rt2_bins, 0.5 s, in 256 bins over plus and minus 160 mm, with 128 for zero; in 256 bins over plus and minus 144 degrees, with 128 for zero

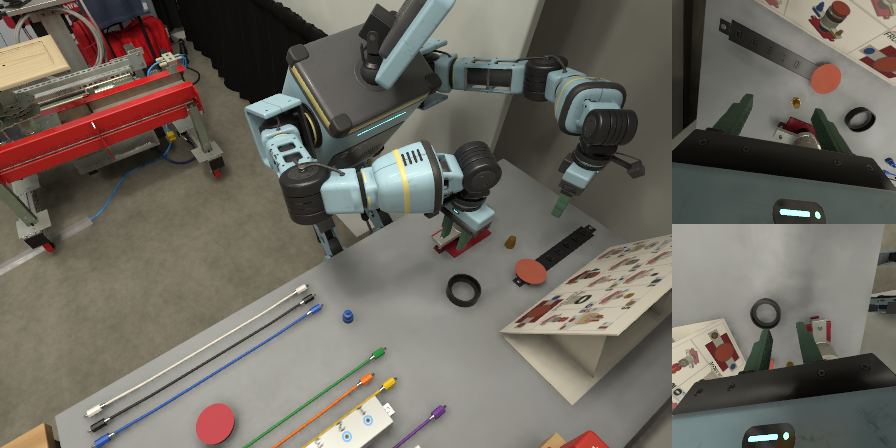R 543 -101 182, 0 0 -100, -100 -1 0, 34. L 621 189 181, 1 0 -100, 18 -98 0, 82. Base. Camera 846 -604 884, -54 35 -77, 58 81 -4

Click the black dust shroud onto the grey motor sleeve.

0 128 128 128 128 128 128 175 128 128 128 128 128 128 64 155 97 136
